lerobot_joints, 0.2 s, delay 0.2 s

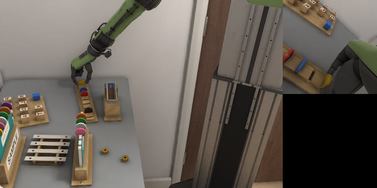R joints -28 43 22 21 77, 28 -670 34, -3 -4 -100, 63 -78 1, 17, tips 15 24 125, 15 69 125, 7 43 74, -10 40 66. Torso joints 930. Base. Camera 1094 18 787, -78 -30 -54, -38 92 5
{"j1.pos": -28.3, "j2.pos": 43.4, "j3.pos": 22.4, "j4.pos": 21.2, "j5.pos": 76.7, "grip.pos": 17, "thumb_x.pos": 15.5, "thumb_y.pos": 24.1, "thumb_z.pos": 124.5, "index_x.pos": 15.1, "index_y.pos": 68.7, "index_z.pos": 125.3, "middle_x.pos": 6.5, "middle_y.pos": 43.1, "middle_z.pos": 74.1, "ring_x.pos": -9.9, "ring_y.pos": 40.2, "ring_z.pos": 65.9, "t1.pos": 930.1, "forward.pos": 0.0, "left.pos": 0.0, "turn_left.pos": 0.0}

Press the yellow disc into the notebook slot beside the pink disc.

{"j1.pos": -29.6, "j2.pos": 43.9, "j3.pos": 24.1, "j4.pos": 20.5, "j5.pos": 77.5, "grip.pos": 0, "thumb_x.pos": 15.9, "thumb_y.pos": 35.0, "thumb_z.pos": 121.7, "index_x.pos": 16.4, "index_y.pos": 57.8, "index_z.pos": 122.6, "middle_x.pos": 6.5, "middle_y.pos": 43.1, "middle_z.pos": 71.1, "ring_x.pos": -9.9, "ring_y.pos": 40.2, "ring_z.pos": 63.4, "t1.pos": 930.2, "forward.pos": -0.1, "left.pos": 0.0, "turn_left.pos": 0.0}
